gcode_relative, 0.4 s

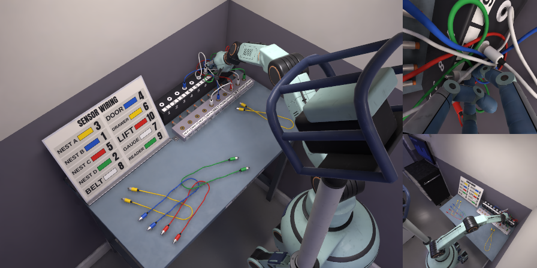R 730 -261 98, 63 -8 -77, 77 -10 64, 18, tips 0 28 102, 10 6 147, -10 5 147. Base. Camera -89 673 1240, 41 -43 -80, -72 -70 0

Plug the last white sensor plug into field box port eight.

G91 G1 X0.0 Y0.0 Z0.0 A0.0 B0.0 C0.0 S1.6
M100 (thumb) 0.0 -0.1 -1.9
M100 (index) -3.6 -2.9 -0.9
M100 (middle) 4.1 -0.5 -0.5
